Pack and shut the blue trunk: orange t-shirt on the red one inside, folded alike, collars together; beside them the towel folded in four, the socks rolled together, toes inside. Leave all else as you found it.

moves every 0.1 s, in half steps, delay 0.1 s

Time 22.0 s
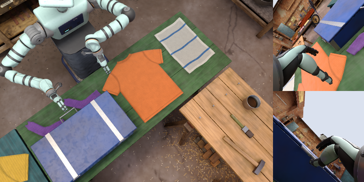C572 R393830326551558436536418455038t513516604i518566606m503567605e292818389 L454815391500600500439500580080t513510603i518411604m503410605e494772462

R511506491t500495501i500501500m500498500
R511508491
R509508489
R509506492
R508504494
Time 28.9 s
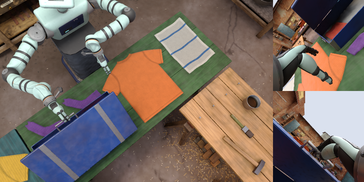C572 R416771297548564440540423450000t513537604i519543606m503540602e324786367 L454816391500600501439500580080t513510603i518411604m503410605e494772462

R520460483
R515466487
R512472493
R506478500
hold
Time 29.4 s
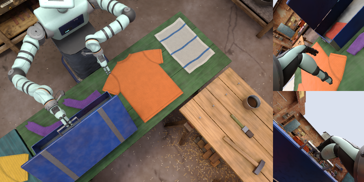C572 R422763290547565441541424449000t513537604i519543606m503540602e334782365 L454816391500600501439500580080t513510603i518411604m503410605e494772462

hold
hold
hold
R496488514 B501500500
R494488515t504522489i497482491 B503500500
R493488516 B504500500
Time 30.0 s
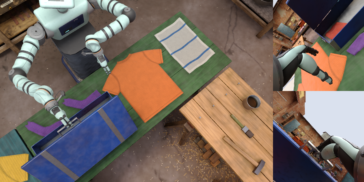C572 R422763289547565440541424449000t513537604i519543606m503540602e335782365 L454815390500600501439500580080t513510603i518411604m503410605e494772462

R491488518 B505500500
R488488520 B506500500
R488490523 B507500500
R487490524 B508500500
R485488526 B509500500
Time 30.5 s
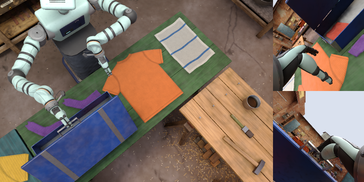C572 R422763289547565440541424449000t513537604i517543606m503540602e334782363 L456816388500600501439500580080t513510603i518411604m503410605e496772459

R483488527 B510500500
R482488528 B512500500
R482488531 B513500500
R482488531 B513500500
R480488532 B513500500
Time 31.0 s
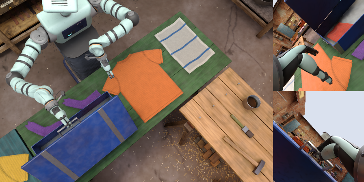C572 R422763289547565440541424450000t513537604i517543606m503540602e332782360 L460816383500600501439500580080t513510603i518411604m503410605e500772454

R479488534 B514500500
R479488534 B515500500
R477488535 B516500500
R477488535 B516500500
R477488535 B516500500
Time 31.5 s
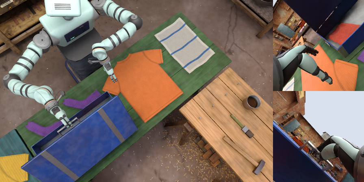C572 R422763289547565440541424450000t513536604i517543606m503540602e329781356 L465816376500600501439500580080t513510603i518411604m503410605e504772448

R477490538 B516500500
R477490538 B517500499
R476488536 B517500499
R477488535 B517500500
R476488536 B516500500
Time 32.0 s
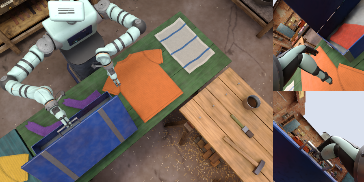C572 R422763289547565440541424449000t513536604i517543606m503540602e327779353 L470816369500600501440500580080t513510603i518411604m503410605e510772441

R477488535 B516500500
R477488535 B516500500
R477490532 B515500500
R477490532 B514500500
R477488532 B514500500
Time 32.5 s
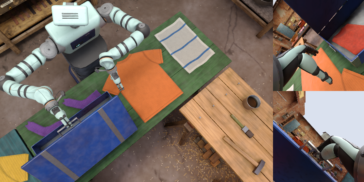C572 R422763289547565440541424450000t513536604i517543606m503540602e325776351 L476816362500600501440500580080t513510603i518411604m503410605e515772433

R479488531 B514500500
R482488528 B513500500
R483488527 B512500500
R483490527 B511500500
R484490524 B510500500
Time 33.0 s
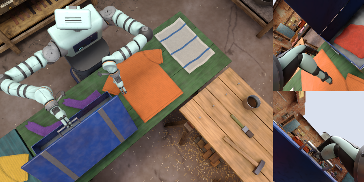C572 R422763289547565440541424449000t513536604i517543606m503540602e324772351 L480816356500600501440500580080t513510603i518411604m503410605e520772428

R485490523 B509500500
R487490522 B508500500
R488490520 B507500500
R489490517 B505500500
R492490515 B504500500
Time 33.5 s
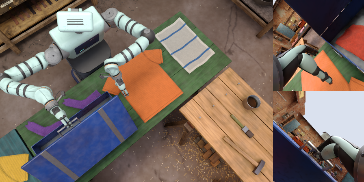C572 R422763289547565440541424449000t513536604i517543606m503540602e323769352 L483816352500600501440500580080t513510603i518411604m503410605e523772424

R493490514500500500500 B503500500
R495490512 B502500500
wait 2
Rt503522489
R496490508
hold
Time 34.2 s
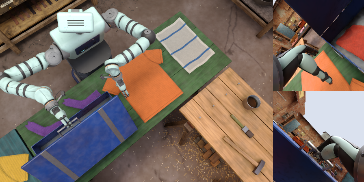C572 R422763289547565441541424449000t512537604i517543606m503540602e323768352 L483816352500600501440500580080t513510603i518411604m503410605e524772423

hold
R507486499
R517478489
R521474482
R525472477
R528468471501500502500
